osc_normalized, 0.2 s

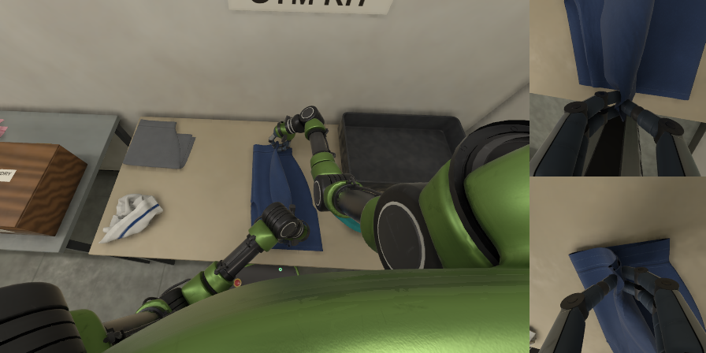R 628 -229 71, 8 23 -97, -39 -89 -24, 2, tips 0 -7 146, 12 12 146, -12 12 147. L 220 -132 119, 5 15 -99, -32 -94 -16, 0, tips 0 12 143, 12 -3 145, -12 -2 145. Base. Head -16 64. Camera 93 -19 934, 42 -12 -90, -28 -96 0

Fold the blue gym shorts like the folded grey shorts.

[0.000, -0.029, -0.030, 0.040, -0.021, 0.007, 1.00, 0.000, 0.000, 0.000, 0.000, 0.000, 0.000, 0.000, 0.000, 0.000, -0.034, -0.089, -0.086, 0.040, -0.022, 0.001, 1.00, 0.000, 0.000, 0.000, 0.000, 0.000, 0.000, 0.000, 0.000, 0.000, 0.000, 0.000, 0.000, 0.000, 0.000]
